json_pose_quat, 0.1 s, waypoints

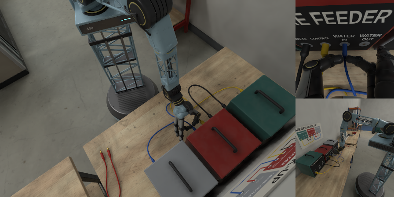R 730 369 937, 63 29 -72, 35 -93 -7, 4, tips 0 -15 158, 30 103 174, 0 12 161, -30 96 176. Base. Camera 1019 142 1952, -47 1 -88, 22 97 -11
{"arm": {"position": [0.730, 0.369, 0.937], "rotation": [0.097, -0.914, -0.153, -0.362], "gripper": 0.004, "thumb": [0.000, -0.015, 0.158], "index": [0.030, 0.103, 0.174], "middle": [0.000, 0.012, 0.161], "ring": [-0.030, 0.096, 0.176]}, "base": [0.000, 0.000, 0.000]}

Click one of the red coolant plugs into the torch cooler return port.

{"arm": {"position": [0.728, 0.368, 0.941], "rotation": [0.095, -0.915, -0.149, -0.363], "gripper": 0.014, "thumb": [0.000, -0.022, 0.158], "index": [0.030, 0.112, 0.168], "middle": [0.000, 0.019, 0.161], "ring": [-0.030, 0.108, 0.169]}, "base": [0.000, 0.000, -0.001]}
